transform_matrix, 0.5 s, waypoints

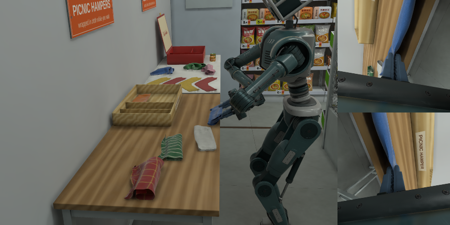R 363 -62 34, 88 1 -48, 48 0 88, 3. L 361 97 36, 88 -2 -47, -47 -1 -88, 3. Base. Camera 362 1897 706, 15 -93 -34, -99 -14 -4
right matrix: -0.005 0.482 0.876 0.363 1.000 -0.003 0.007 -0.062 0.006 0.876 -0.482 0.034; gripper: 0.003
left matrix: -0.011 -0.473 0.881 0.361 -1.000 -0.008 -0.017 0.097 0.015 -0.881 -0.473 0.036; gripper: 0.003
base: 0.000 0.000 0.000

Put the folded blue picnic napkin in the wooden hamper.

right matrix: -0.007 0.543 0.839 0.468 1.000 -0.004 0.011 -0.111 0.009 0.840 -0.543 0.167; gripper: 0.000
left matrix: -0.009 -0.536 0.844 0.466 -1.000 -0.006 -0.015 0.047 0.013 -0.844 -0.536 0.169; gripper: 0.000
base: 0.000 -0.001 0.000
